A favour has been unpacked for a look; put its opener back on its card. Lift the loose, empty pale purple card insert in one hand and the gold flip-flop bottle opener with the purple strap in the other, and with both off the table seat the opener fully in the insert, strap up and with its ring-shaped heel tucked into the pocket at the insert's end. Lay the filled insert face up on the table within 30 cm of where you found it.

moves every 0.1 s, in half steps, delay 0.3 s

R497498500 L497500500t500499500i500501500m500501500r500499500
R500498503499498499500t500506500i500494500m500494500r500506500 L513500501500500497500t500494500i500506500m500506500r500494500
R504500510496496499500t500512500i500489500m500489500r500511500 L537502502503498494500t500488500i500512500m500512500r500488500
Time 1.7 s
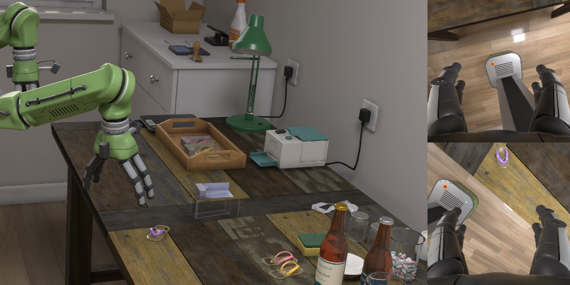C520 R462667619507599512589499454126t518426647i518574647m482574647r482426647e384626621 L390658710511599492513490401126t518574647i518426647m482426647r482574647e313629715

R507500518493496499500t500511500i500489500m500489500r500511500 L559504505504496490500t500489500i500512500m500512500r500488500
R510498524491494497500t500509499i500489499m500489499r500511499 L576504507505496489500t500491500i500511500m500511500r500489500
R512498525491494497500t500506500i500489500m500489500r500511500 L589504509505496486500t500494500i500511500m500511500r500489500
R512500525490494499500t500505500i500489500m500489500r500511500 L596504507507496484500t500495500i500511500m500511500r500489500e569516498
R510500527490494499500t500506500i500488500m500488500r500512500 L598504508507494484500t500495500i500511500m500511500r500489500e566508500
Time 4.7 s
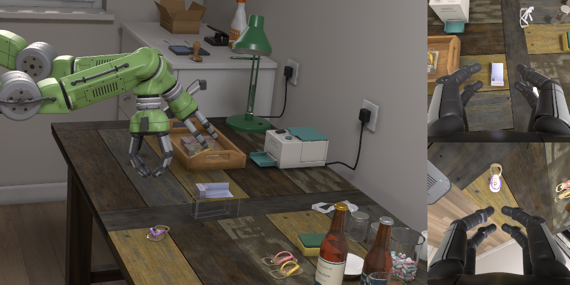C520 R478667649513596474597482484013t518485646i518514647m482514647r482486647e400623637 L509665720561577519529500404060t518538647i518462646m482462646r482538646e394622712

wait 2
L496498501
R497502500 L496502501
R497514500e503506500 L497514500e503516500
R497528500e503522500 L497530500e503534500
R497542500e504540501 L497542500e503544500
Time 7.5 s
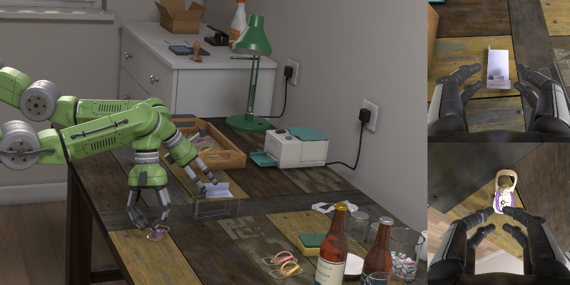C520 R480703648513596474598483486013t518485646i518514647m482514647r482486647e400654637 L512701721561577519529500404060t518538647i518462646m482462646r482538646e396648712

hold
hold
hold
R499500499t500502500i500497500m500497500r500503500 L496500501t500497500i500503500m500503500r500497500
R501500499499502499500t500504500i500495500m500495500r500505500 Lt500495500i500505500m500505500r500495500
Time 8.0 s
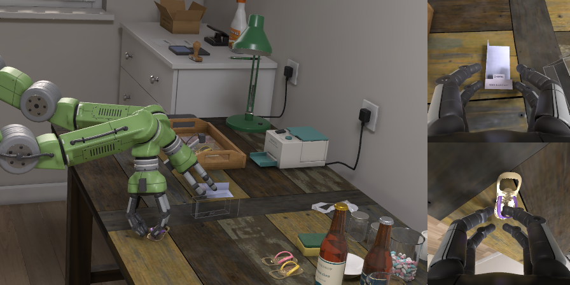C520 R480706648513596474597483486013t518485646i518514647m482514647r482486647e400655637 L512704721561577519529500404060t518538647i518462646m482462646r482538646e396648712

Rt500504500i500495500m500495500r500505500 L499500501t500495500
Rt500504500i500495500m500495500r500505500 Lt500495500i500505500m500505500r500495500
Rt500504500i500495500m500495500r500505500 Li500503500m500503500r500497500
Rt500504500i500495500m500495500r500505500 Lt500494499i500508499m500508499r500492499
Rt500501500i500498499m500498499r500502499 Lt500498500i500502500m500502500r500498500
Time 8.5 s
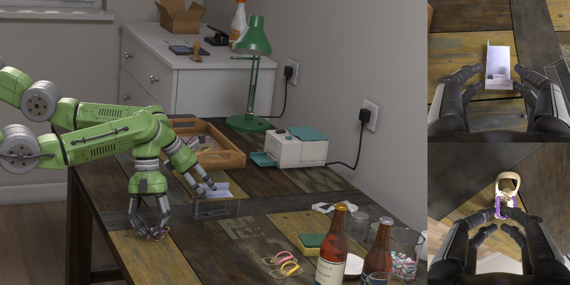C520 R480706648513595473597482485004t518489646i518509647m482510647r482490647e400655637 L512705721561577519529500404050t518533647i518466647m482466647r482534647e397648712

R497500500500498500500t500504498i500493497m500494497r500506497 L497496500t500500499
R497496500499488501500i500492496m500493496r500507496 L497486500501504499500t500502500m500501500r500499500
R497488500499478501500t500506497i500490496m500491496r500509496 L493474499501508499500
R499478501500470500500i500491496m500492497r500508497 L483462492500510500500m500502500r500498500
R499470501500466500500t500504499i500494498m500495498r500505498 L474452483500512500500
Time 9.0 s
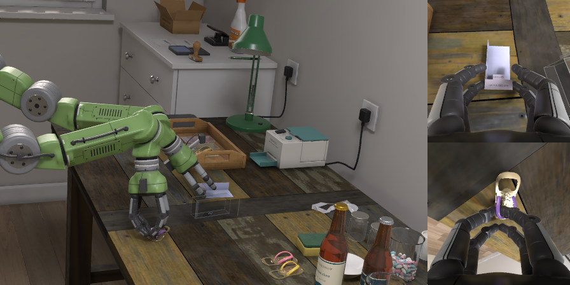C520 R480706648514595474598483489000t518491646i518507647m482506646r482494646e400655637 L512703721562576518528500404044t518530646i518470646m482468647r482532647e396649713

R497468503499464501500t500503499i500495498 L464454471500512497500
R500466503499464501500i500494498 L454462461500512497500
R503464506499464501500t500504498i500493497m500494497r500506497 L446472456500512500500m500503500r500497500
R504466507500464503500t500505498i500492497m500493497r500507497 L443480453500512500500
R507468510501462501500i500491496m500492497r500508497 L441488451501512499500
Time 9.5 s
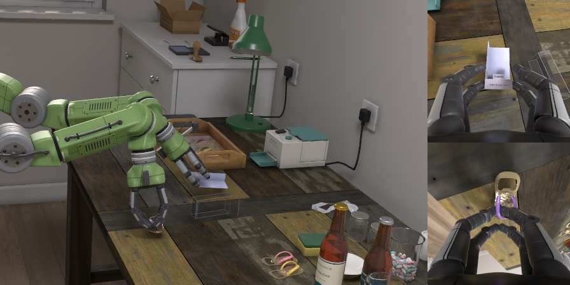C520 R480698649521595479596484521000t518491646i518507647m482506646r482494646e396653635 L505692715565575512518500402045t518530646i518470647m482469647r482531647e387655712

R507468513500462500500 L441492451501512499500m500503499r500497499
R509470517500464500500 L441496451500512500500
R512476520500464500500 L441500451500514500500
R513482524499464501500i500493497m500493497r500507497e510480504 L441504451499514499500m500503499r500497499e476514496
R512488528499464501500t500503499i500495498m500496498r500504498e511482505 L443504450499512499500m500504499e455524492
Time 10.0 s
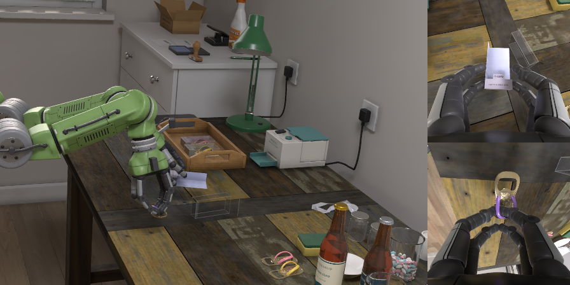C520 R483690652526596487583485553000t518491646i518507647m482506646r482494646e397650635 L489689702567575505507500400045t518530646i518470647m482469647r482531647e374663709

R512492531500462500500e511490505 L440506450500512497500r500496499e453524494
R510496530500462500500e511496505 L441508451500512500500e456520496
R507500530500464500500e506500503 L446506456500512500500e460512498
R506504531501464501500e510496507 L451506461500512500500r500496500e479508499
R505506532501462501500e509498503 L463504469499510499500m500504500e470510502
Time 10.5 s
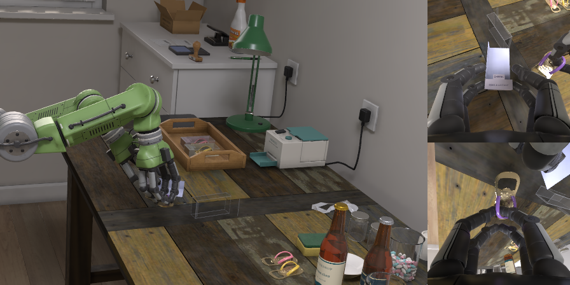C520 R487688660528596496560487579000t518491646i518507647m482506646r482494646e399646636 L473690688567574496495500400045t518530646i518470647m482469646r482531646e360670707

R505508532500462500500e509498506 L471506478499508499500e484506502
R502508530500464500500 L484502487
R499508524500466500500 L493500496500502500500
R497504520500470500500 Lr500495499
R499504516500476500500
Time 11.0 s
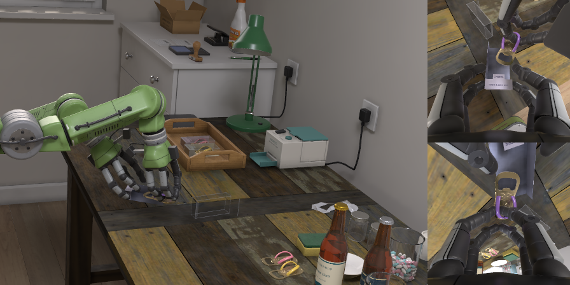C520 R489690669526596505529487595000t518491646i518507647m482506646r482494646e402646638 L465692680567573491487500401045t518530646i518470647m482469647r482531647e353672707

R499502507500486500500
hold
Lm500505499
hold
R497498503503500500500 L499498501500500497500
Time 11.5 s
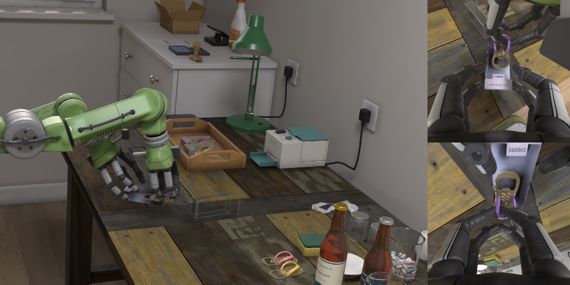C520 R489691672525596509511487599000t518491646i518507647m482506646r482494646e403645638 L465692680567573491486500401045t518530646i518470647m482469647r482531647e353672707

R493504507507492501500 L500498500498500490500
R485510510511484503500 L501498499498500484500
R477506509510488501500 L503498497498500479500
R475500506 L504500499497498475500r500495499
R476498505500498500500 L500500500497498475500
R482498502 L497500500497500475500
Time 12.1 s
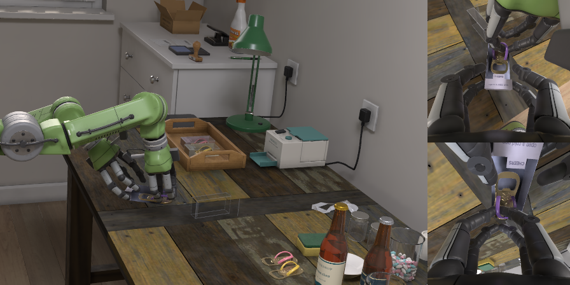C520 R486693674523596517504481598000t518491646i518507647m482506646r482494646e401647636 L466691680575566490486501401045t518530646i518470647m482469647r482531647e349674708

R489500503500498497500 L497498500497500480500
R492504503 L497498500497500486500
R494502500500500497500 Lm500505498
hold
hold
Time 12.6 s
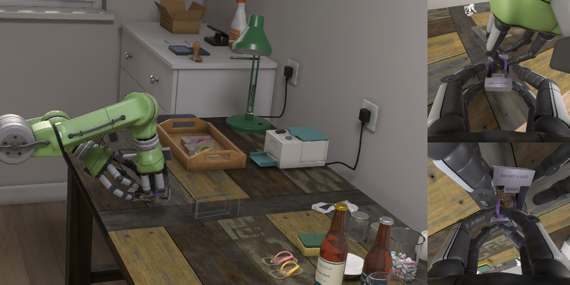C520 R482693675524595518502481598000t518491646i518507647m482506646r482494646e397649636 L466691680586550489487500401045t518530646i518470647m482469647r482531647e341678711

Lm500506499
R499500501 L499502501
R499514501499500499500 L497514503500500497500
R497528500499500496500 L496530501499500496500
R497538500499500496500 L497542500499500496500m500506500r500494499
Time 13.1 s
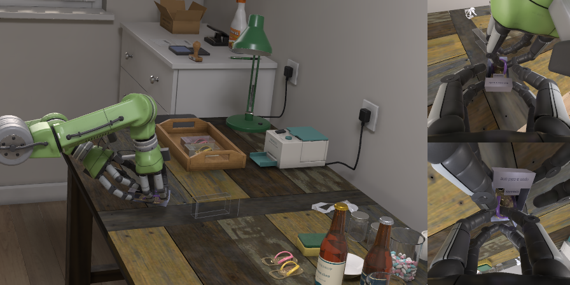C520 R482693675524595518502481598000t518491647i518507647m482506646r482494646e397649635 L466691680586549489487500401045t518530646i518470647m482469646r482531647e341678711

R496542501499500496500 L497544500499500496500
R496534501499500496500 L497536500499500496500
R496522499 L496526501499500496500
R497512500 L497514500
R497508500 L497508500
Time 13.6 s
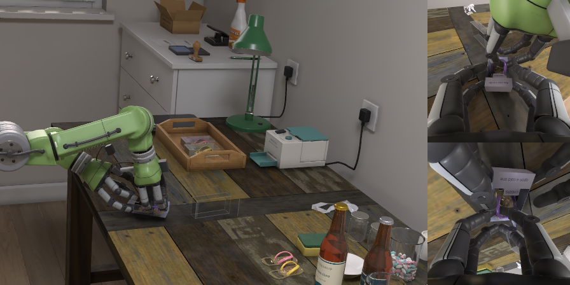C520 R482703675527595516502483598000t518491647i518507647m482506646r482494646e394654635 L466702680588546488487499401045t518530646i518470647m482470647r482531647e338680712

L499502501
L499500501
hold
hold
Rt500502499i500498499m500498499r500502499 Lt500506500i500494500m500499499r500500499
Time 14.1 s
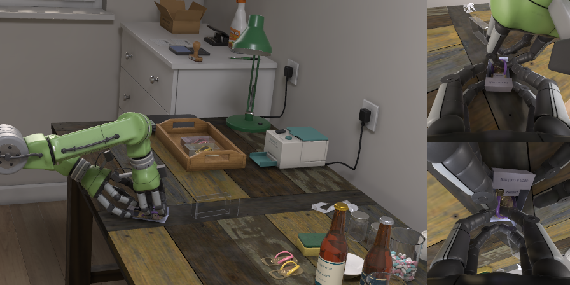C520 R482705675528595516502483598000t518491647i518507647m482506646r482494646e394655635 L466704680588545488487499401045t518530646i518470647m482470647r482531647e337680712

Rt500499500i500499500m500499500r500501500 Lt500511500i500489500m500493499r500507499
Ri500501500m500501500r500499500 Lm500491499r500508500
Rt500498500i500502500m500502500r500498500 Lm500491500r500508500
Rt500498500i500503500m500503500r500497500
Rt500497500i500503500m500503500r500497500 Lr500503500
Rt500493500i500507500m500507500r500493500
Rt500493500
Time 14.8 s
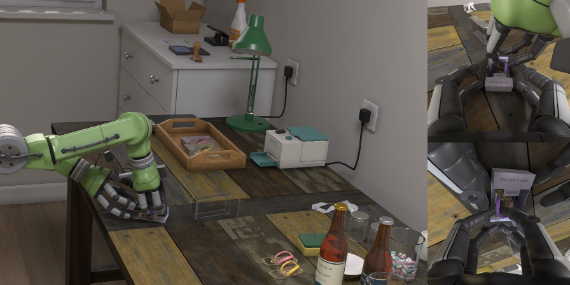C520 R482705675528595516502483598004t518489647i518509647m482508646r482492646e394655635 L466704680588545488487499401066t518541646i518460647m482460646r482539646e337680712

Rt500496500
Rt500501500
hold
hold
R499498499 L497498500
R499496499 L494496500
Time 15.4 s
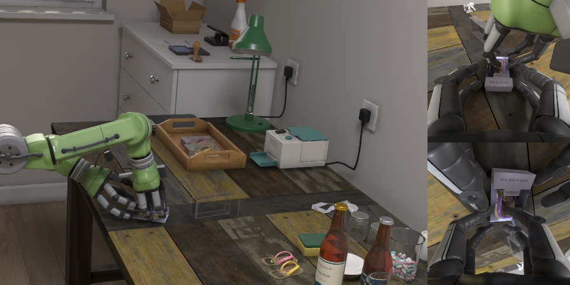C520 R482705675528595516502483598015t518484646i518515647m482515646r482485646e394655635 L466704680588545488487499401066t518541646i518459646m482459646r482541646e337680712

R497488497 L489490500
R497476497 L482482502
R496458496 L475472503
R493438496e500472500 L469462503e489500503
R480426486 L461450509
R461428471e477494489 L447442518
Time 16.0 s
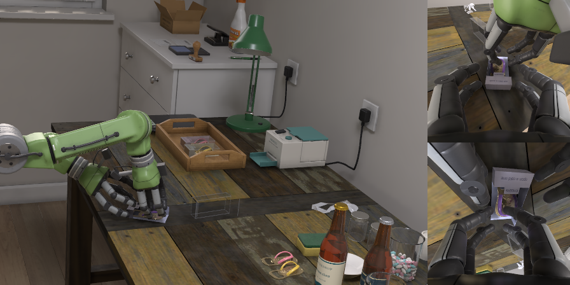C520 R482702674528595516502483598015t518484646i518515647m482515646r482485646e393653635 L463701680588545488487499401066t518541646i518459646m482459646r482541646e334680713

R450438463e470512485 L441442523
R447452463e469514483 L442450525
R461470474e477510489 L458466518
R481488488499500501500 L480486509
hold
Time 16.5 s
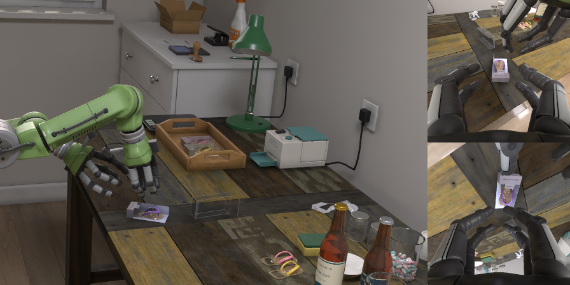C520 R473684667529594517502482598015t518484646i518516647m482515646r482485646e387652631 L450687685588545488487499401066t518541646i518459646m482459646r482541646e323679717

hold
hold
hold
hold
L496498499
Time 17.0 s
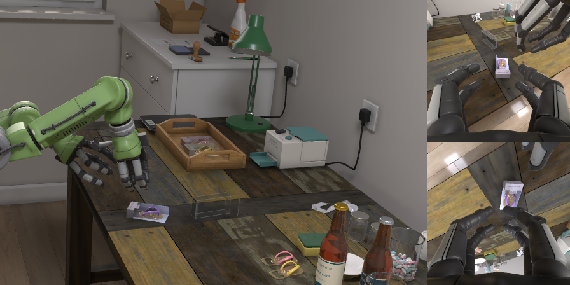C520 R470682665528595516502483598015t518484646i518516647m482515646r482485646e385652630 L447685686588545488487499401066t518541646i518459646m482459646r482541646e321679717

R499498499
L499500499
R497498500
hold
hold
